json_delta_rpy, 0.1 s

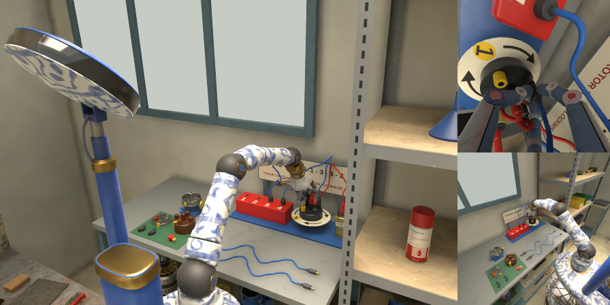R 739 -60 138, 48 -8 -87, 87 -11 49, 9, tips 0 -10 145, 11 7 146, -12 9 146. Base. Camera -582 -553 879, 78 52 -36, 53 -84 -5

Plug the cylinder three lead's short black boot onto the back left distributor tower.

{"arm": {"position": {"x": -0.3, "y": 0.0, "z": -1.8}, "grip": 0.20}}
